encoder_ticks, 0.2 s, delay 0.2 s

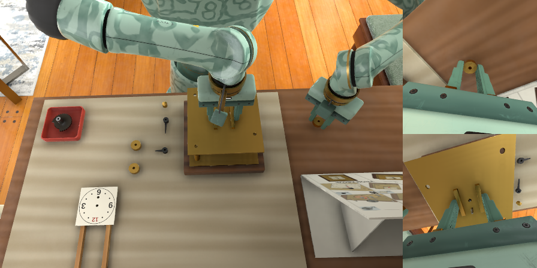R joints 120 8 -101 92 -105 97 53, 489 25 130, 0 0 -100, 1 -100 0, 48. L joints 80 62 -70 121 -140 113 156, 462 280 38, 1 0 -100, 68 73 1, 26. Torso joints 188. Base. Camera 818 -17 706, -44 -2 -90, 2 100 -3
3417,2133,899,3098,851,3149,2646,48,2955,2751,1247,3419,456,3338,3821,26,188,0,0,2048

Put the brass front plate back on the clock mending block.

3407,2132,895,3101,844,3140,2653,38,2955,2751,1247,3420,456,3338,3821,0,188,0,0,2048
